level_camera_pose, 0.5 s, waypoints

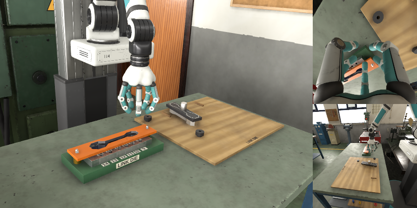R -39 362 873, 1 100 0, 63 0 -77, 52, tips 0 -39 147, 30 -9 147, 18 26 147, -18 25 147, -30 -10 147. Base. Camera 457, 2 36 93, 100 -6 0
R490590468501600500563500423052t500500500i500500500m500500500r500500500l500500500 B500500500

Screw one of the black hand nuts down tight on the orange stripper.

R497594486500600500600500494038t500510500i497501500m498497500r502497500l503501500
